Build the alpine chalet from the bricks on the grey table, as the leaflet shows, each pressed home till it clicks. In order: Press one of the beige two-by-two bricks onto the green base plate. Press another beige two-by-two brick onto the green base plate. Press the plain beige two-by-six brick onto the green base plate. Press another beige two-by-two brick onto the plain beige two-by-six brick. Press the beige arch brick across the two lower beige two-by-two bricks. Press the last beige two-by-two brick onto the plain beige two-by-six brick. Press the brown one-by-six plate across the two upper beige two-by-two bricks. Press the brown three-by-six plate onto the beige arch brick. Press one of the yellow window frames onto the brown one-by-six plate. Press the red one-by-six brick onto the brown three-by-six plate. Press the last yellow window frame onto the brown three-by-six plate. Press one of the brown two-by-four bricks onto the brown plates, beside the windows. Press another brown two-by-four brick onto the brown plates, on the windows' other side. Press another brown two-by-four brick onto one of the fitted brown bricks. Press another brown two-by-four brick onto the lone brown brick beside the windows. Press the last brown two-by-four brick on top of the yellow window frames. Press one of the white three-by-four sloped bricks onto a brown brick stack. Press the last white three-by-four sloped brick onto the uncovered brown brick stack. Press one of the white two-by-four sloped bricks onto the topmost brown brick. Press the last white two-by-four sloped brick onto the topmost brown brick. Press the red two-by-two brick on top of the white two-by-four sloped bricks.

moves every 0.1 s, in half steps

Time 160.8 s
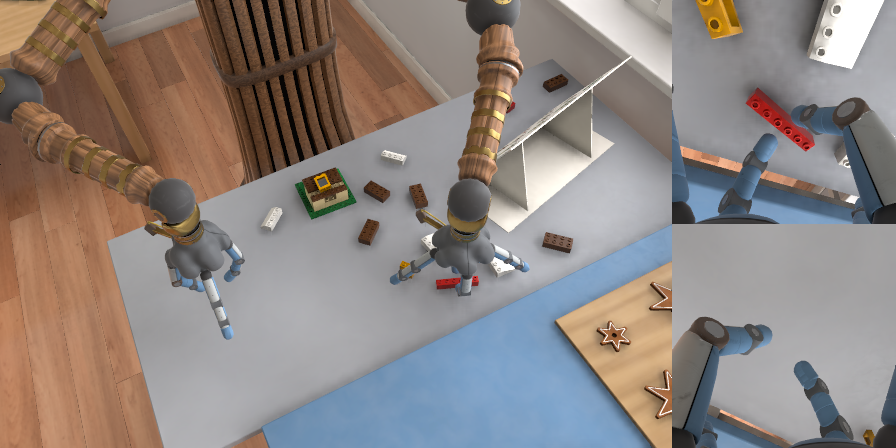C554 R403766412500600500594500535041t500469679i646500658m500530678r354500658e318676470 L537789420500600500495500600028t500524679i644500659m500476679r354500658e558681517

L500516504500498500500
hold
hold
L502498502
hold
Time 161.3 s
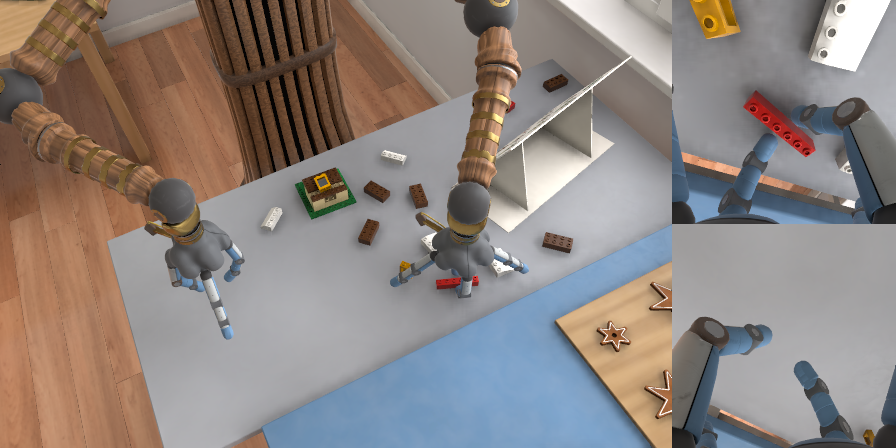C554 R403766412500600500594500535041t500469679i646500658m500530678r354500658e317676470 L538791420500600500494500600028t500524679i644500659m500476679r354500658e557682516

L500498502t500498500m500502500
Lt500495500m500504500
Lm500505500
Lt500495500m500505500
Lt500495500m500505500
